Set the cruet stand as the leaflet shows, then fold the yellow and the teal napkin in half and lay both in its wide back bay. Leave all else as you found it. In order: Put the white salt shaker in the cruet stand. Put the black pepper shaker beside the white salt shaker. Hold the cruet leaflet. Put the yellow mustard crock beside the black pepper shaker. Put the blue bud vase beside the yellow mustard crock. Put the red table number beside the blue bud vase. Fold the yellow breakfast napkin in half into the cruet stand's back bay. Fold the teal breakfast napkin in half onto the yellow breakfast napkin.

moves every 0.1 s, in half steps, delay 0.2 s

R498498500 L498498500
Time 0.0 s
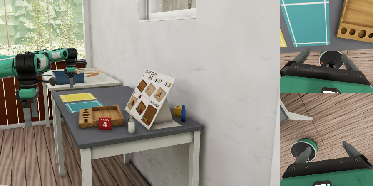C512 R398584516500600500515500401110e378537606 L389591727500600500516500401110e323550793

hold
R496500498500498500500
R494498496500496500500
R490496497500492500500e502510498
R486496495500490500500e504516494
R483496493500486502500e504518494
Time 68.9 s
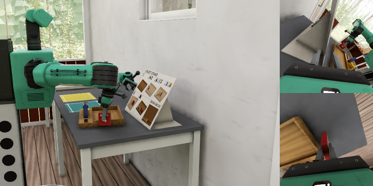C512 R450619635479598500496500400016e465544544 L489602743519527406419450469040e385587799

R486478505502464496500 L423498536532506502500e439454539
R484478505500466496500 L416498533536506501500e435448537
R483480507500466498500 L416496533536508501500
R481484510500464498500 L416500533536508501500
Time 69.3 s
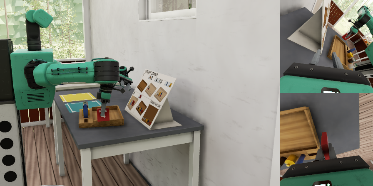C512 R448613636482598496522500402016e466540548 L475601754516544411418455463040e373580807

R481486510502464498500 L418500532536506501500
R479488510502464498500 L416498533536506501500
R479490510502464498500 L414496533536508503500
R477492512502464498500 L416498533536508503500
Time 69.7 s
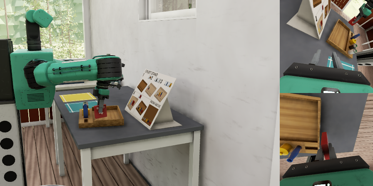C512 R444609638486599492547500412016e469538553 L457601761512566426417466456040e358570813

R477492512502466498500 L416498533534508503500
R477494512504466498500 L416496535534506503500
R477496512504464498500e508488529 L416494535536506503500
R475498512502464498500e511488533 L416494535536508503500
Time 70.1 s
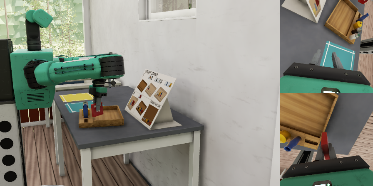C512 R440608641490599490569500428016e471537559 L439601768507584446415477453040e343562815

R477498512502464498500 L416496535536508503500
R477498512504464498500 L414496535536506503500
R477498512504466500500 L418492534534506503500
R477500512502466500500 L420492534533506505500
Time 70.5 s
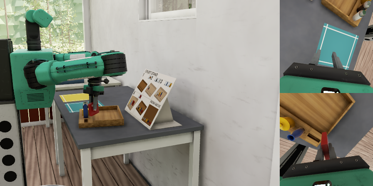C512 R435607644494599490586500450016e473535566 L420600777504596471413489452040e328554814

R477500512502464500500 L426494532531506506500
R477502512504464500500 L442494523520504502500
R475506512504464500500 L459494513508502501500
R477508512504466500500 L478496506
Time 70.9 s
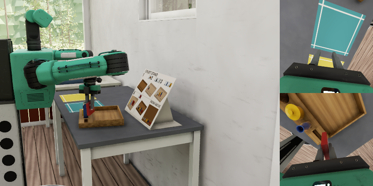C512 R430607647497600491597500475016e475536572 L403599784501600496411499454040e313547810

R479510512504466500500
R483514509504466500500
R487518507502470500500
R492518503502480500500
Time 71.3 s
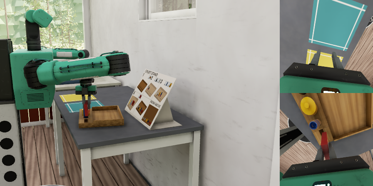C512 R425609650500600493600500502016e477537579 L398598786500600500411500455040e308544808

R498516500e500504506
R498508498500498500500 Le502508502
hold
hold
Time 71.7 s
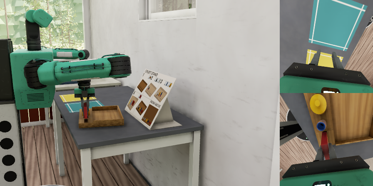C512 R423613651501600495599500517016e477540581 L398598786500600499411500455040e308544808

hold
hold
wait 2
R502506494499500510500
R503512492497500518500
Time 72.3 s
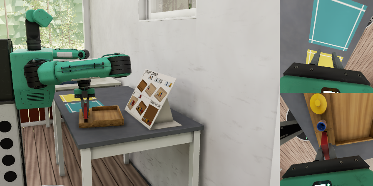C512 R423613651501600495598500517016e477539582 L398598786500600499411500455040e308545808

R504516494496500524500
R504516498496500524500
R502514500497500518500
R502512498499500510500
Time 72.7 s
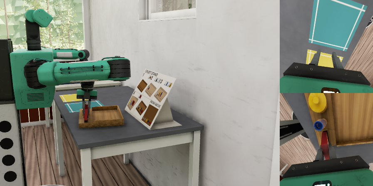C512 R424615650489599492598512517016e477544577 L398598786500600499411500455040e308545808

R502510496
R504506496500500502500
R506504496500500498500
R508504495500500494500
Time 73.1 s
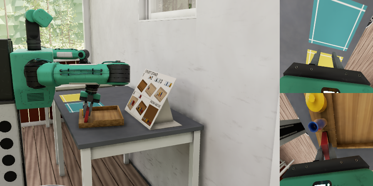C512 R425618650479597491596522517016e477548574 L398598786500600499411500455040e308545808

R502504496499500490500
R500506496497500484500
R498508498492498481500
R496510498488498479500
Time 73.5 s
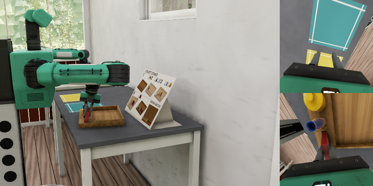C512 R425619650481598491597520517016e477548573 L398598786500600499411500455040e308545808

R496512498488498479500
R494512498490498481500
R496510498491500485500
R496510498493500489500
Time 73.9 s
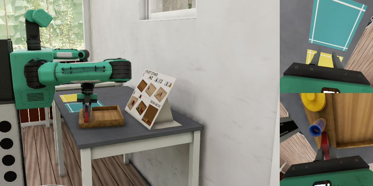C512 R424621650495599484598507518016e478545585 L398599787500600499411500455040e308545808

R496508498
R498506498
R498504498500500500500
hold
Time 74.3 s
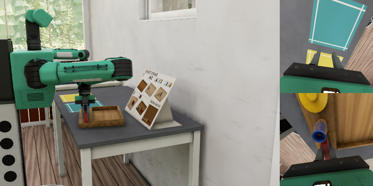C512 R423623651504598480598500518016e479545593 L398598786500600499411500455040e308545808

hold
R498504498500500500514
hold
hold
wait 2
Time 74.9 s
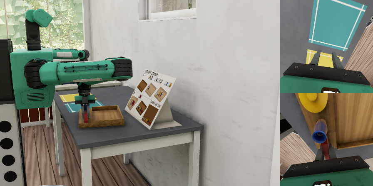C512 R423623651504598479598500517016e479545594 L398598786500600499411500455040e308545808

hold
hold
hold
R500484498
R500466498
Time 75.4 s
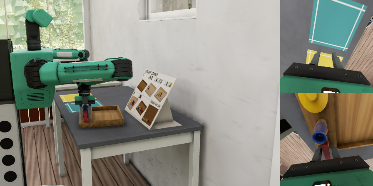C512 R423624651504598479598500518030e479545594 L398598786500600499411500455040e308545808

R498444498
R498426498e493444489
R500418498e489438487
R500420498
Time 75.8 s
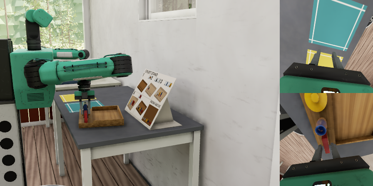C512 R423614651504598480598500518030e478541593 L398598786500600499411500455040e308545808

R498438498
R498462498
R500480498
hold
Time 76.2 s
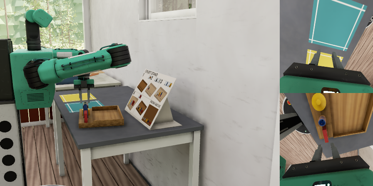C512 R423599651504598480598500518030e476529590 L398598786500600499411500455040e308545808

hold
hold
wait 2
B498505499
B495514498
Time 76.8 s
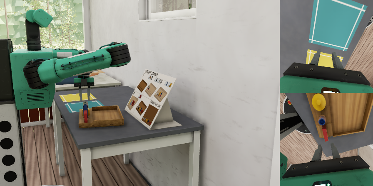C512 R423598651504598479598500518030e476528589 L398598786500600499411500455040e308545808

B492525497
B490535495
B487544494
B485549493
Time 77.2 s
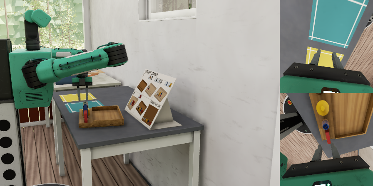C512 R419598656504598480599500517030e472528593 L395598792500600500410500456040e305545814

B483555492
B482560491
B481562491
B481562491
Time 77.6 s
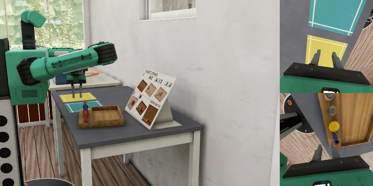C512 R406598675503598480599500515030e459528610 L385598811500600500409500458040e296545833

B481562491
B482559492
B483554492
B485549493
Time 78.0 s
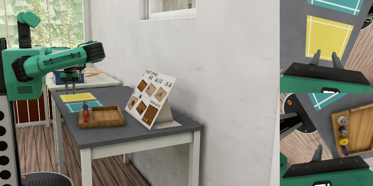C512 R391598698503598479599500512030e442528631 L374598835500600499408500460040e286545859

B487542494
B490534495
B493523497
B495513498
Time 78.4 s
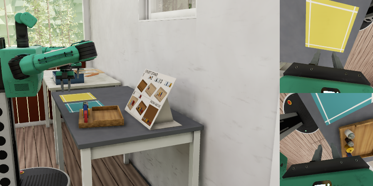C512 R380598715502598479600500510030e429528648 L366599852500600499407500462040e278545879

hold
hold
hold
hold
